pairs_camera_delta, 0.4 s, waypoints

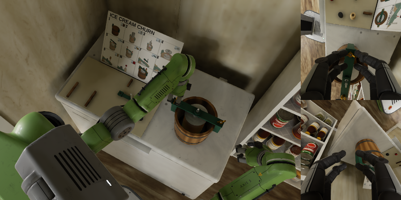R 373 196 1118, -9 -2 100, -98 18 -8, 22, tips 18 -19 147, 18 19 147, -18 19 147, -18 -19 147. L 113 -14 1239, 0 43 90, 37 -84 40, 15, tips 19 16 147, 18 -16 147, -18 -15 146, -18 16 146. Base. Camera 1370, 0 -43 -90

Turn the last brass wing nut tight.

R: position x=+0 y=+0 z=+0 rotation rx=+0.0 ry=+0.1 rz=+0.0 grip=-1 thumb thumb_x=+0 thumb_y=+0 thumb_z=+0 index index_x=+0 index_y=+0 index_z=+0 middle middle_x=+0 middle_y=+0 middle_z=+0 ring ring_x=+0 ring_y=+0 ring_z=+0 | L: position x=+0 y=+1 z=+1 rotation rx=-0.3 ry=-24.1 rz=-50.4 grip=+1 thumb thumb_x=+0 thumb_y=+0 thumb_z=+0 index index_x=+0 index_y=-1 index_z=+0 middle middle_x=+0 middle_y=+0 middle_z=+0 ring ring_x=+0 ring_y=+0 ring_z=+0 | base forward=+0 left=+0 turn_left=+0.0
